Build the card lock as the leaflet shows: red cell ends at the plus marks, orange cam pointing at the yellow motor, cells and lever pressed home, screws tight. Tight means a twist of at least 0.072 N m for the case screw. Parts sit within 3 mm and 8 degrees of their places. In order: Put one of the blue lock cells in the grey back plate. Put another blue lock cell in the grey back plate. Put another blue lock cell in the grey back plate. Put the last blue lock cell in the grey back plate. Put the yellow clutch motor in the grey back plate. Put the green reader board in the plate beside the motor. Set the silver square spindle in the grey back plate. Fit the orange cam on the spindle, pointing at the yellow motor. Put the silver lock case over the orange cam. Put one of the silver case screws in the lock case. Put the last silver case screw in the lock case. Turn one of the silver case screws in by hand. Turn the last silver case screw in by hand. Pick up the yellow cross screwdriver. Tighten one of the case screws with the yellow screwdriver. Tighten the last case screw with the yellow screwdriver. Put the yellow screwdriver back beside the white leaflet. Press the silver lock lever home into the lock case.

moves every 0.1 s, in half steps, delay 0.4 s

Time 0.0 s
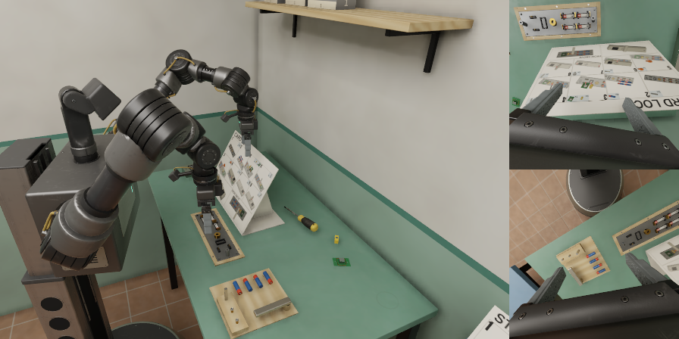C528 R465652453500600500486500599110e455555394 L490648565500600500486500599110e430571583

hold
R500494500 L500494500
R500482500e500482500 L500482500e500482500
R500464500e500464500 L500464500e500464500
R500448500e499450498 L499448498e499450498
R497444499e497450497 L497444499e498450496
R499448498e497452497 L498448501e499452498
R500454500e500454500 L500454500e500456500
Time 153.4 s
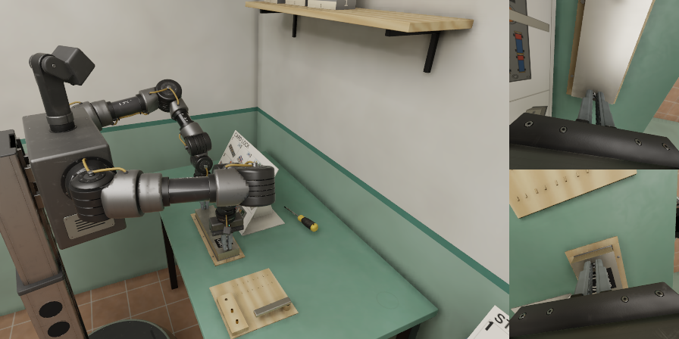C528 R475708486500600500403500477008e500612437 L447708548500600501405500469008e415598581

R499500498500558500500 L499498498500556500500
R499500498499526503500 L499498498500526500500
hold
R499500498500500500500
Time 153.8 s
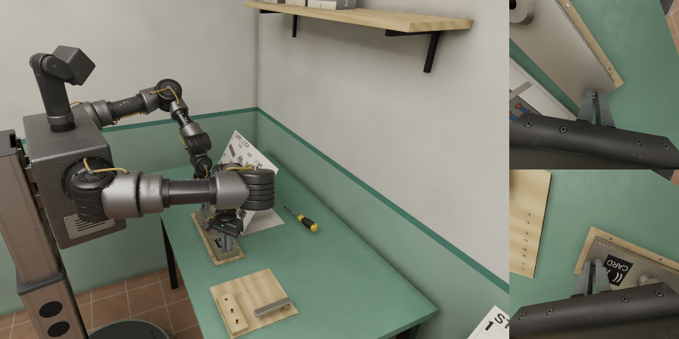C528 R475708486500600500418500558008e500615436 L447708548500600500414500551008e415597580

hold
hold
R499500498500500500510 L499498498500500500510
R499500498500500500508 L499498498500500500508
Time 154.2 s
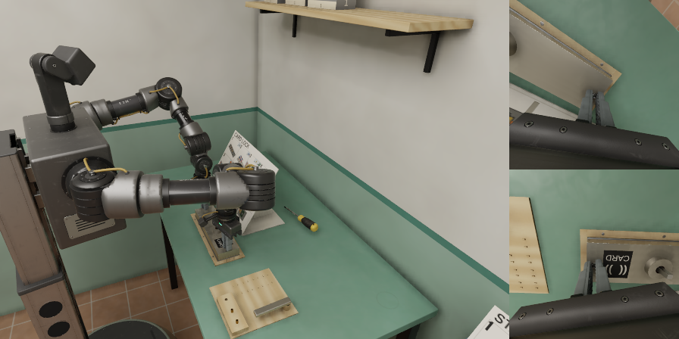C528 R475708486499600500436500577008e500615436 L447708548500600500430500571008e415595579

hold
L500500500
R501500502500494500500 L501500502500492500500
R501500502500460500500 L499500503500458500500
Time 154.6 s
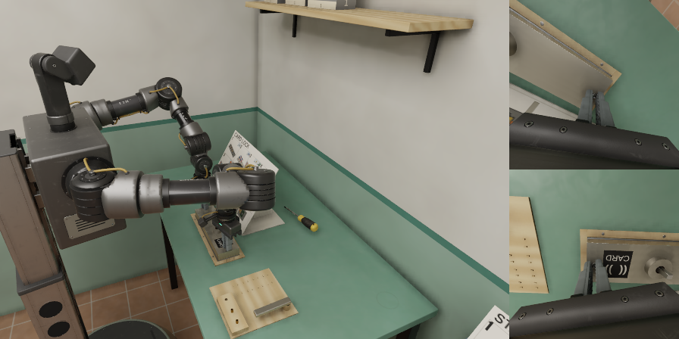C528 R475708486500600500436500577009e500615436 L447708548500600500430500571008e415595579

R500500500500418500500 L500500500500420500500
R500498500500388500500 L499500498500390500500
R500498500500376500500e499484509 L500500500500378500500
R500500500500372500500 L501500502500374500500
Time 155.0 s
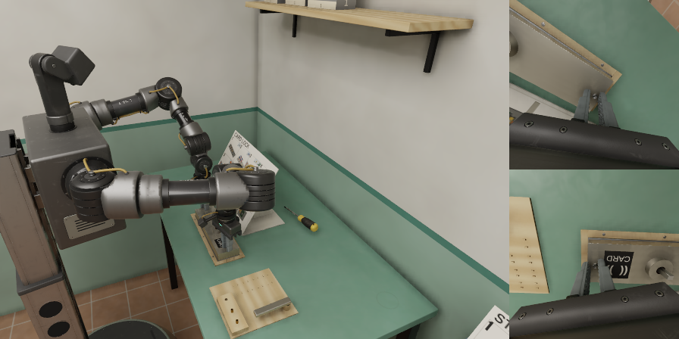C528 R475708486500600500435500576016e500615436 L447708547500600500429500570016e415596579

R498500501500370500500 L500502500500372500500
R500500500500368500500 L498500501500370500500
R500498500500368500500e500482506 L498500501500370500500
R500500500500372500500 L500500500500374500500
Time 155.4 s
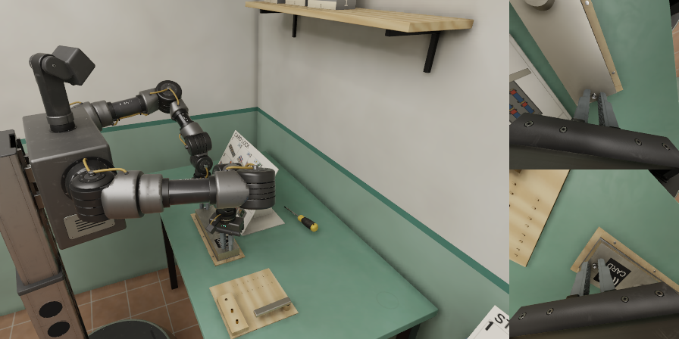C528 R475708486500600500402500520016e500613437 L447708547500600500401500513016e414600582

R500500500500370500500 L500500500500372500500
R500500500500368500500e499482507 L500500500500372500500e495524509
R500498500502368499500 L500500500500372500500
R499498498502372499500 L499500498500372500500
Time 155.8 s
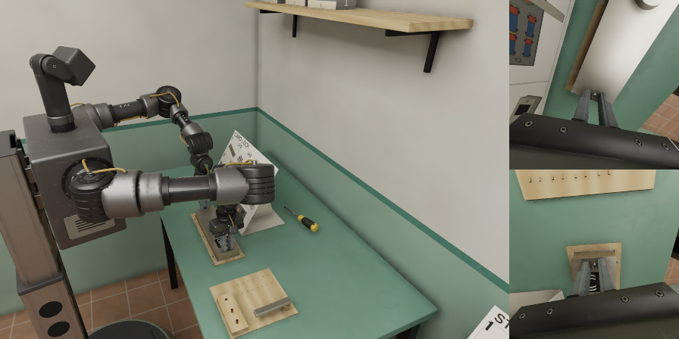C528 R475708486500600500422500437016e499611438 L447708548500600500427500432016e412606586

R499500498500370500500 L500500500501370502500e497520503
R500500500500370500500 L500500500501372502500e503500497
R501500502500370500500 L500500500500374500500
R500500500500370500500 L499500498502374499500e500496500
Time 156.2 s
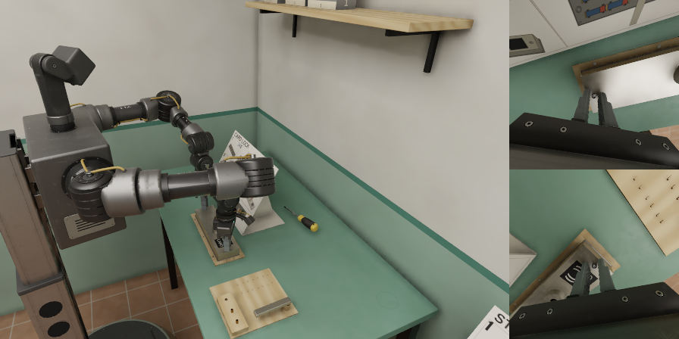C528 R475708486500600500500500400016e499607440 L447708548500600499504499400016e411611588

R497500499500370500500e496484510 L497500499500372500500
R498498501500372500500 L500498500500372500500e502498499
R500496500500372500500 L500498500500372500500e498498501
R500502500500370500500e501502497 L498502501500372500500e498506501
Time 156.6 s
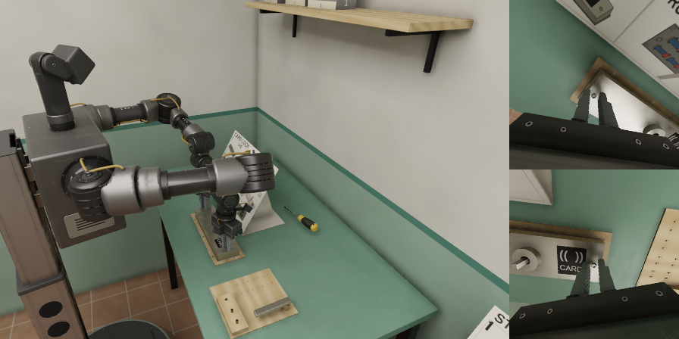C528 R475708486500600500577500437016e499605441 L448708548500600500579500439016e410613588

R500500500500368500500 L500500500500372500500e504498498
R500500500500370500500 L500500500500372500500
R500500500500370500500 L502500499500372500500e503494497
R500498500501372502500 L498500501498372501500e502494499
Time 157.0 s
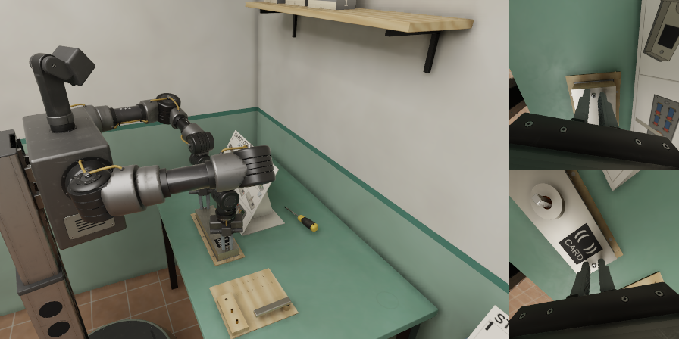C528 R475708486500600500598500519016e498602443 L447708548500600500598500521016e410614588

R500500500500374500500 L500498500500376500500
R500500500500398500500 L497500499500400500500
R500500500500426500484 L500500500500428500484
R500500500500460500500 L501500502500460500500
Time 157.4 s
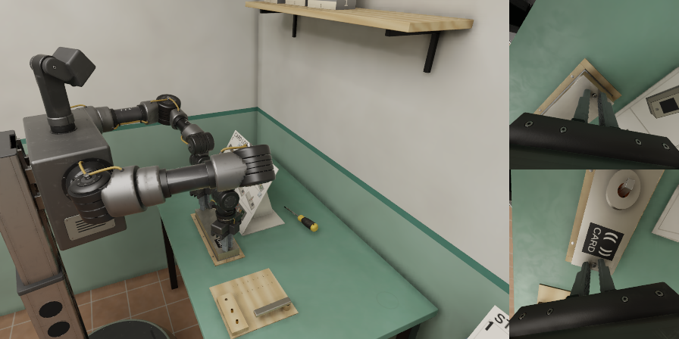C528 R475708486500600500547500588016e498601443 L447708547500600500546500589016e410614589

R500500500500484500500 L500500500
L499500498500498500500
hold
hold
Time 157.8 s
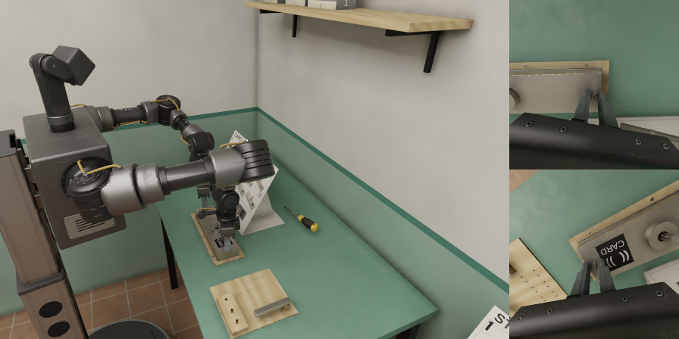C528 R475708486500600500478500597015e497599444 L447708548500600500478500598016e410616589

R499500498500508500500 L499500498500508500500
R499500498500542500500 L499500498500542500500
R499500498500582500500 L499500498500582500500
R499500498500612500500 L499500498500612500500e507476495
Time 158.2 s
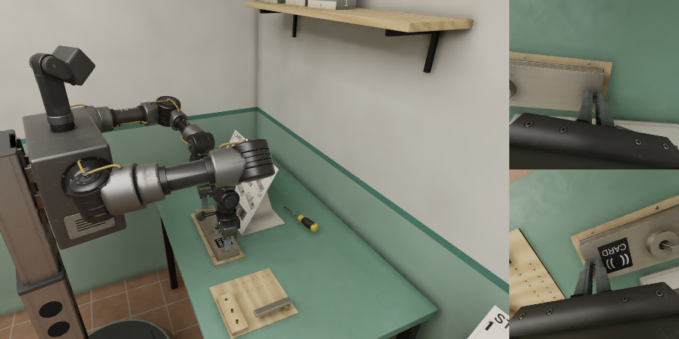C528 R475708486500600500471500596008e497599444 L447708548500600500471500596007e410616589

R500500500500624500500 L499500498500624500500
R500500500500628500500e502514495 L499500498500628500500
R500500500500630500500 L500500500500630500500
R500500500500632500500 L500500500500632500500e508468488
